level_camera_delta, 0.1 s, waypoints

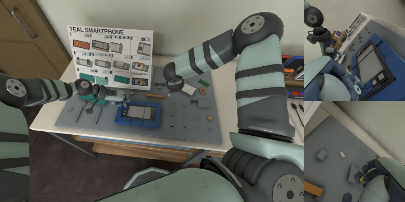R 103 574 427, -7 100 0, 41 3 91, 19, tips 14 18 90, 14 61 92, 6 37 62, -8 34 55. L -130 566 334, 28 96 2, -96 28 -9, 0, tips 18 -37 67, 15 -41 105, 5 -36 62, -8 -33 56. Base. Head -18 57. Camera 630, 0 84 54, 100 0 0

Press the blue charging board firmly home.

R589507538500509497501t500501500i500500500m500500500r500500499 L499499500500500500501t500500500i500500500m500500500r500500500 B500500500 E501500
